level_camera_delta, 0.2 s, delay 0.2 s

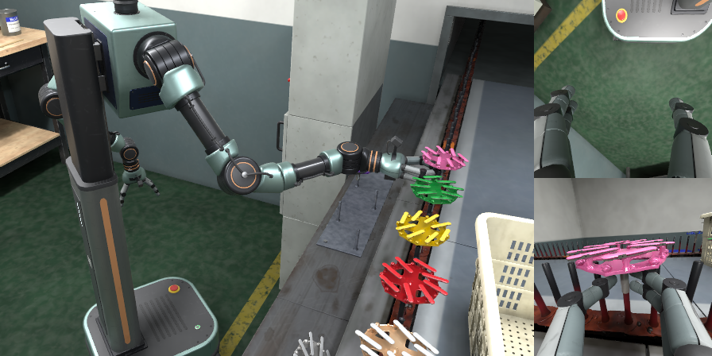R 465 635 1106, 96 -1 -28, -28 1 -96, 16, tips 0 -17 146, 12 16 147, -12 16 147. L -486 1095 1640, 5 99 11, -87 10 -49, 126, tips 0 75 146, 12 -74 147, -12 -74 147. Base. Camera 1714, 1 52 86, 100 -3 0

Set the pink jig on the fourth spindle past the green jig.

R494502501500500500502t500500500i500502500m500501500 L500500500 B500500500
